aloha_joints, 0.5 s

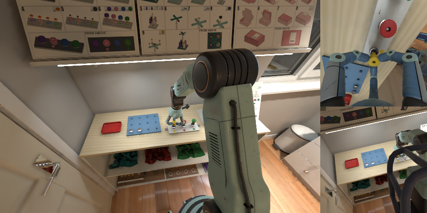R joints 15 26 105 3 42 -169, 458 -121 68, 0 0 -100, -89 46 0, 23, tips 0 -19 132, 17 10 133, -17 10 133. Torso joints 288. Base. Head -25 42. Camera 47 175 666, 67 -31 -67, -42 -91 0
[0.253, 0.450, 1.833, 0.046, 0.738, -2.944, 0.16, 0.000, -0.019, 0.132, 0.017, 0.010, 0.133, -0.017, 0.010, 0.133, 0.288, 0.000, 0.000, 0.000, -0.435, 0.732]

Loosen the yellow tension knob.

[0.254, 0.450, 1.831, 0.047, 0.741, -2.940, 0.22, 0.000, -0.024, 0.132, 0.020, 0.012, 0.132, -0.021, 0.012, 0.133, 0.288, 0.000, 0.000, 0.000, -0.435, 0.732]
